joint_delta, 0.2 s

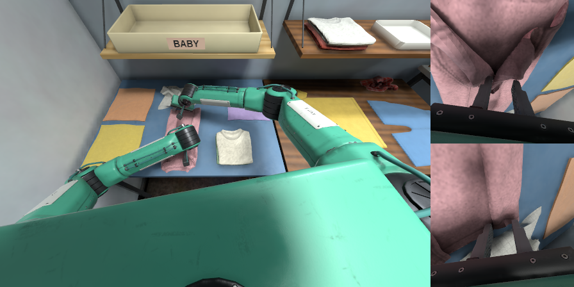R joints 69 9 -91 67 60 -43 77, 727 92 31, 41 42 -81, 8 87 49, 32. L joints 41 23 -72 114 14 -115 59, 497 102 43, 44 34 -83, 8 91 41, 32. Torso joints 633. Base. Camera 121 -12 647, 49 -9 -87, -18 -98 0

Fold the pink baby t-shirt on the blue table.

R502506500506506496491500 L503494501500506494495500
